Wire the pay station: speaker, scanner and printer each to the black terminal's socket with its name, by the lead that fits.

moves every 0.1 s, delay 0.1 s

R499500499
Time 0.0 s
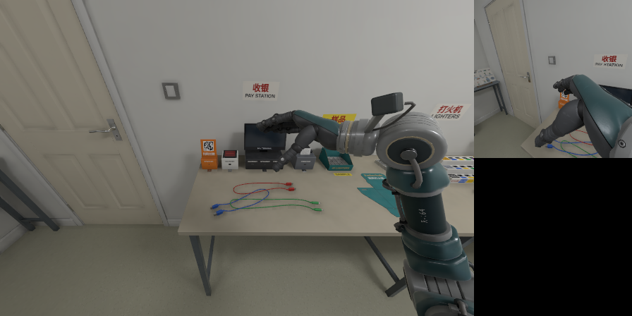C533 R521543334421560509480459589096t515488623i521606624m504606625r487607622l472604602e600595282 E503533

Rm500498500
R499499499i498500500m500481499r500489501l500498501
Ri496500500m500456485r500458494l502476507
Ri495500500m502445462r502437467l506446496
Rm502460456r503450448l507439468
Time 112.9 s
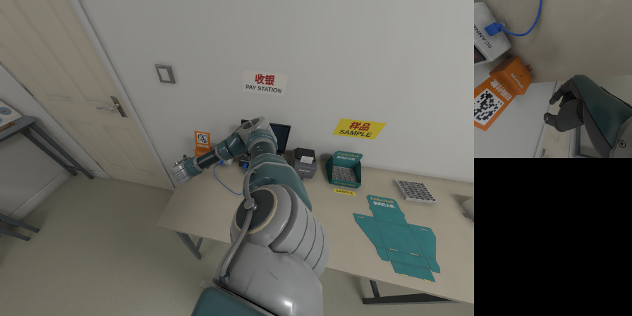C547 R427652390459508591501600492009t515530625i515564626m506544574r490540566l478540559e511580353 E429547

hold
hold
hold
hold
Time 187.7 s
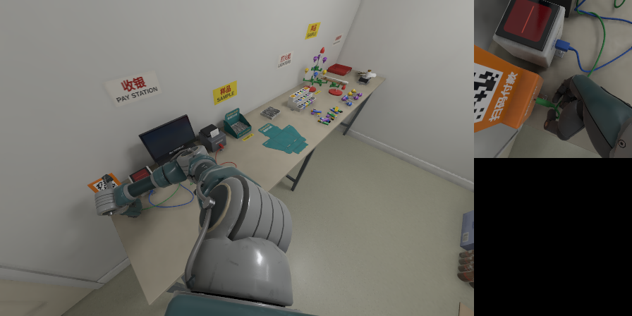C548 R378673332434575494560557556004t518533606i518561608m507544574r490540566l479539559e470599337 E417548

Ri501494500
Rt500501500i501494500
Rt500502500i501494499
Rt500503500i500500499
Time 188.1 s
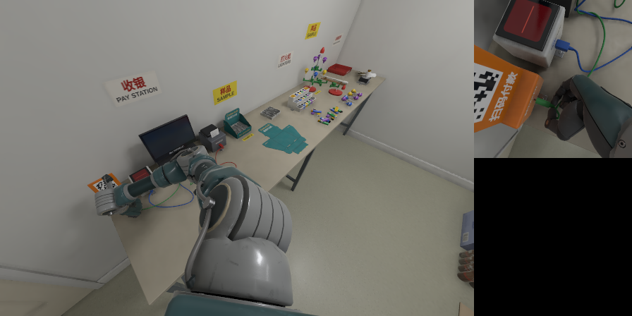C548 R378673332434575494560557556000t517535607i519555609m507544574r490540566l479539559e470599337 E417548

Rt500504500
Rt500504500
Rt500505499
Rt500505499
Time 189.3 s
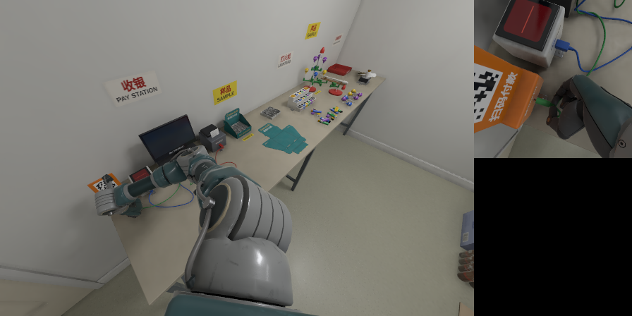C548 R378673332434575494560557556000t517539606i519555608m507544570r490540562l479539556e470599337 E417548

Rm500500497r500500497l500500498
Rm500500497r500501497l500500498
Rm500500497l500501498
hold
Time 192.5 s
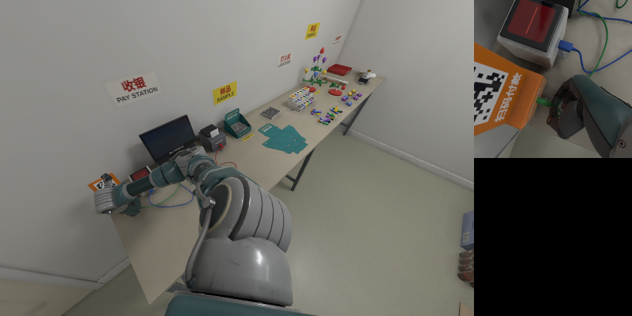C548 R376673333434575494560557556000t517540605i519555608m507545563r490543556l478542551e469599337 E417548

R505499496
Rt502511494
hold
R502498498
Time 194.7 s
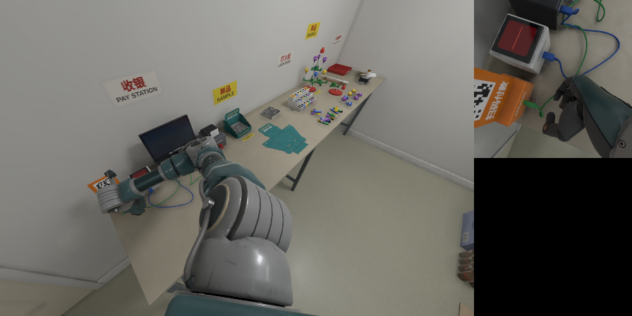C548 R387663330434575494560557556015t517525607i517569608m506543574r490540566l478539559e477595343 E417548

R533466473t499493500l501500500
R531464471
R529463471
R526464473499500500500
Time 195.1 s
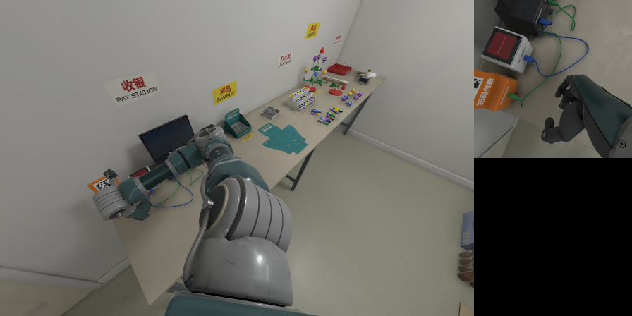C548 R401649319434575494560557556028t516517607i516576608m506543574r490540566l479539559e483589349 E417548

R519473479
R512483487
R505491493
hold
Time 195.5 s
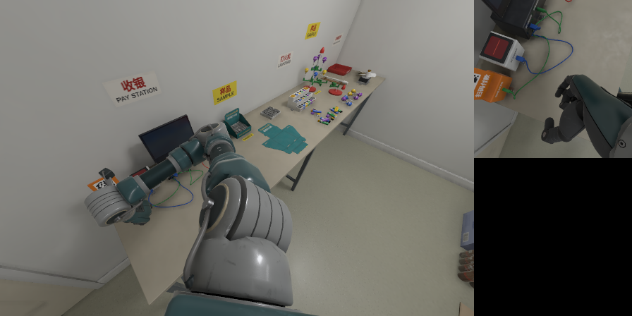C548 R408639312434575494560558556028t516517607i516577608m506543574r490540566l479539559e485586350 E417548

R500499498
hold
hold
hold
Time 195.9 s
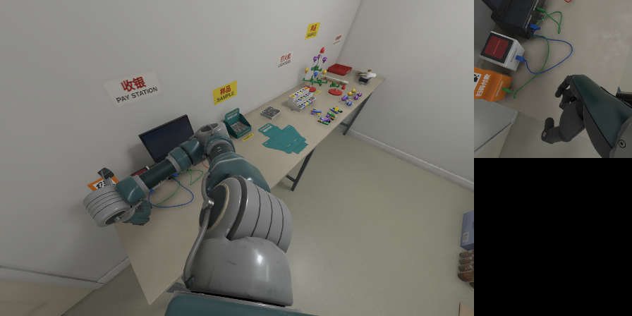C548 R408638311434575494560558556028t516517607i516577608m506543574r490540566l479539559e485586350 E417548

hold
hold
hold
hold
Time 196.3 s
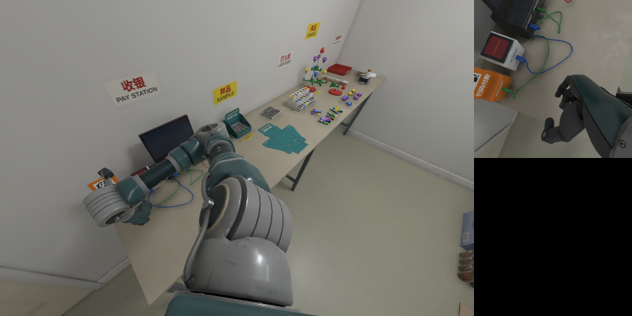C548 R408638311434575494560558556028t516517607i516577608m506543574r490540566l479539559e485586350 E417548

done
